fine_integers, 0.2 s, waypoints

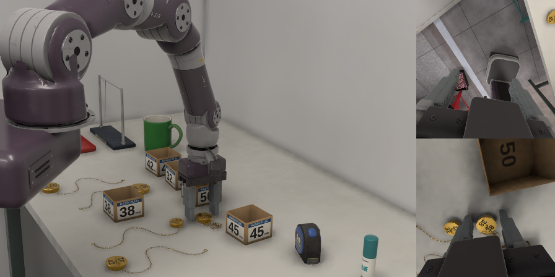R 498 -330 18, -1 0 -100, 64 -77 0, 50. L 404 287 268, 0 0 -100, 0 -100 0, 94. Camera -824 -599 637, 93 18 -32, 20 -98 1
49846,-32999,1816,29560,10634,-196,5000,40450,28736,26814,-31410,0,34,9400

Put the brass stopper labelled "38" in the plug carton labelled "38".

49849,-32967,1809,29615,10655,-103,4300,40463,28733,26808,-31411,0,19,9400
